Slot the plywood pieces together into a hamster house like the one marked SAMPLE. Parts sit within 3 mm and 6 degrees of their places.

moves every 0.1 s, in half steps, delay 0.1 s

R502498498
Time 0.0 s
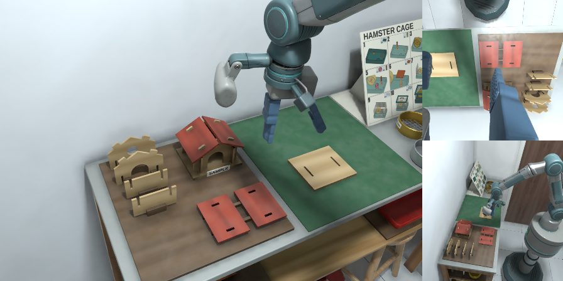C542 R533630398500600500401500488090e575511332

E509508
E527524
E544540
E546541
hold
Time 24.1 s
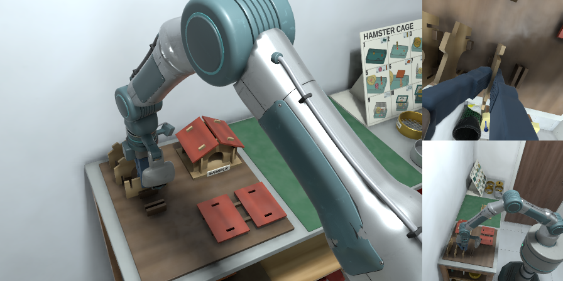C542 R465682412500600500541500409003e507552356

R508444497
R520430496500502500500
R548430496500508500500
R574446496500516500500
R589466495500526500500
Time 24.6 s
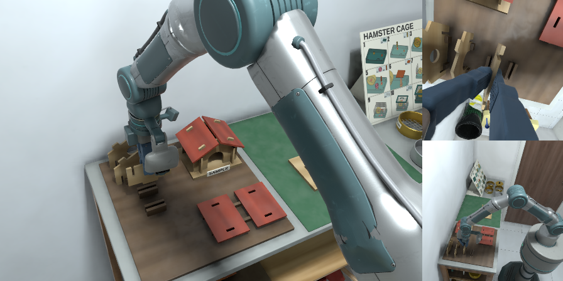C542 R472667411499600501538501407003e515539352

R592482495499534497500
R588494495499536497500
R584498494500536500500
R582500495500538500500
R583502495500538498500
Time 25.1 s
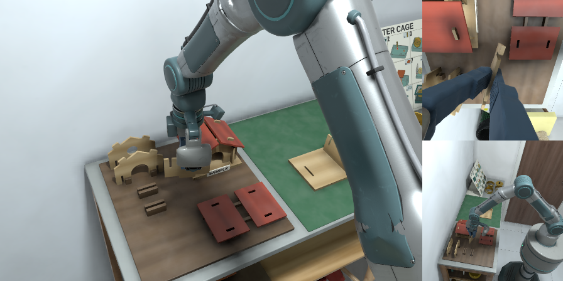C542 R492665411499600501511501401003e525532351

R582504499500538498500
R582506501500538500500
R583504503500536500500
R583504508500536500500
R581504511500538498500
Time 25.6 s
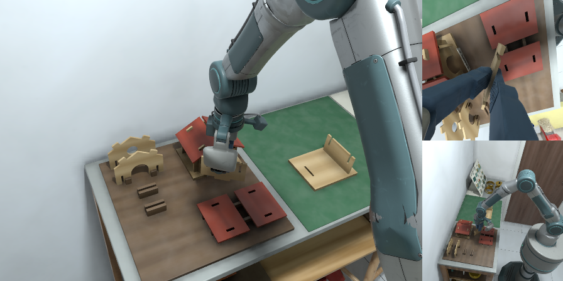C542 R516667411499600501472500404003e538529353

R580506512499538498500
R578506516500536500500
R579504519500538500500
R577504522500538500500
R576504526501536497500
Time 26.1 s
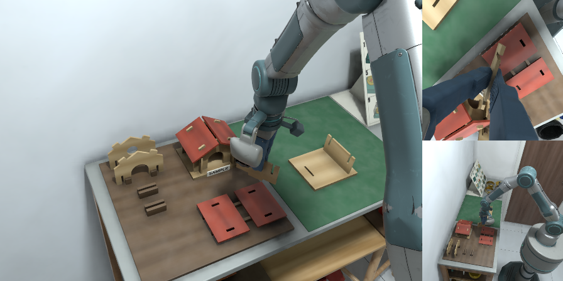C542 R537669416499600500440499420003e549530357

R575506530500536497500
R574506531501538499500
R576508534500538500500
R579508537500536500500
R578512539501530498500
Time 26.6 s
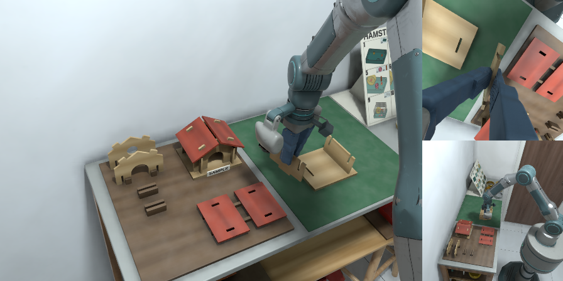C542 R557671425499600499417499445003e560536363

R574516537501522498500
R561520529501512498500
R546522521501506498500
R525518512
R509514504
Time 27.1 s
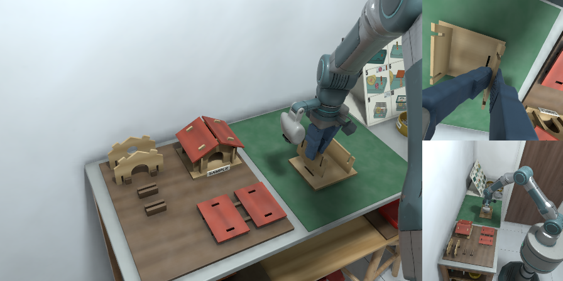C542 R574676433500600500409499458003e568543369

hold
R498500499
hold
hold
hold
